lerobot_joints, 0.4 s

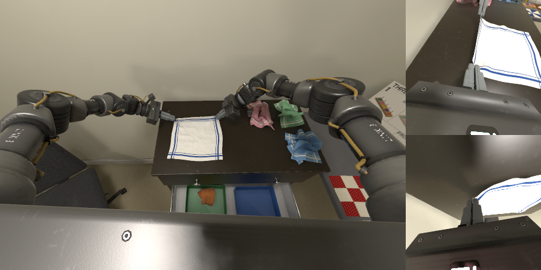R joints 76 15 -104 56 -42 21 43, 641 -58 431, 4 57 -82, -99 -6 -9, 2. L joints 71 32 -117 58 -3 45 -126, 626 184 422, 9 -84 -53, -99 -6 -8, 2. Torso joints 933. Base. Camera 120 3 1053, 54 2 -84, 4 -100 0
{"right_j1.pos": 76.1, "right_j2.pos": 14.7, "right_j3.pos": -103.9, "right_j4.pos": 56.2, "right_j5.pos": -41.7, "right_j6.pos": 21.5, "right_j7.pos": 42.8, "right_grip.pos": 2, "left_j1.pos": 70.9, "left_j2.pos": 32.4, "left_j3.pos": -116.9, "left_j4.pos": 57.7, "left_j5.pos": -3.0, "left_j6.pos": 45.4, "left_j7.pos": -126.2, "left_grip.pos": 2, "t1.pos": 933.3, "forward.pos": 0.0, "left.pos": 0.0, "turn_left.pos": 0.0}

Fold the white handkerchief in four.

{"right_j1.pos": 78.1, "right_j2.pos": 19.5, "right_j3.pos": -103.3, "right_j4.pos": 68.9, "right_j5.pos": -41.0, "right_j6.pos": 14.5, "right_j7.pos": 49.3, "right_grip.pos": 0, "left_j1.pos": 74.3, "left_j2.pos": 35.8, "left_j3.pos": -118.3, "left_j4.pos": 66.3, "left_j5.pos": -4.3, "left_j6.pos": 41.5, "left_j7.pos": -126.8, "left_grip.pos": 0, "t1.pos": 933.7, "forward.pos": 0.2, "left.pos": 0.0, "turn_left.pos": 0.0}
